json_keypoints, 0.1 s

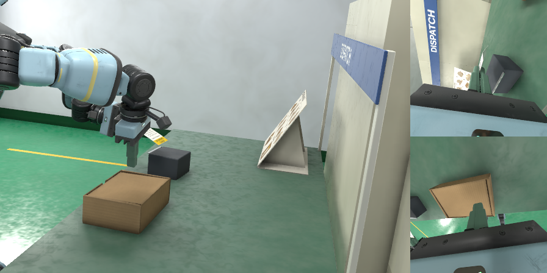R 584 -133 182, -4 22 -97, -15 -97 -21, 0. L 499 308 162, 98 -14 -17, -17 5 -98, 0. Base. Camera 840 -1292 552, -7 97 -24, 99 9 9
{"right": {"points": [588.2, -159.5, 298.7, 585.2, -123.3, 183.9, 582.2, -142.7, 179.7]}, "left": {"points": [382.2, 324.3, 182.2, 497.6, 308.3, 151.5, 501.0, 307.4, 171.5]}, "base": [0.0, 0.0, 0.000]}

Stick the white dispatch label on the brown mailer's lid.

{"right": {"points": [588.3, -159.8, 298.3, 585.2, -123.6, 183.4, 582.2, -143.0, 179.2]}, "left": {"points": [383.2, 255.5, 184.2, 498.8, 241.6, 153.7, 502.2, 240.8, 173.4]}, "base": [0.2, 0.0, 0.000]}
